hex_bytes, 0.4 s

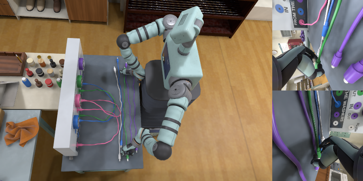R 86 1375 826, -4 75 66, -100 0 -6, 8, tips 14 27 91, 14 58 92, 5 36 62. L 111 1353 164, 6 75 -65, 100 0 9, 5, tips 15 -26 90, 15 -50 91, 6 -38 53. Base. Camera 1382, 11 90 43, 99 -12 0

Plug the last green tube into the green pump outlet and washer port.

7797FD736800800800FFF80A85A7C381777C7C18008007D87FD800801800800800FFF800800800800800800800800800800800800
